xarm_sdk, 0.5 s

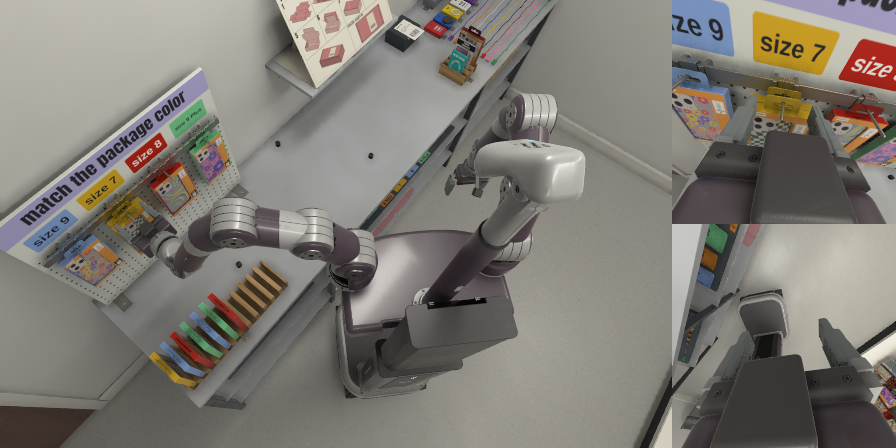R 345 -227 215, 0 0 -100, 0 -100 0, 94. L 245 753 402, 69 70 -19, 71 -70 1, 74. Base. Camera -292 293 1435, 41 -7 -91, -11 -99 2
right.set_servo_cartesian([344.9, -226.8, 215.4, 179.9, 0.1, 0.0])
right.set_gripper_position(850)
left.set_servo_cartesian([245.1, 752.6, 401.9, 177.5, -79.1, 47.8])
left.set_gripper_position(670)
base.move(0.0, 0.0, 0.0)

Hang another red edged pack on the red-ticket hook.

right.set_servo_cartesian([344.3, -227.7, 215.4, 179.9, 0.1, 0.0])
left.set_servo_cartesian([182.2, 673.7, 340.6, 157.8, -76.6, 97.4])
base.move(-0.1, 0.0, 0.0)
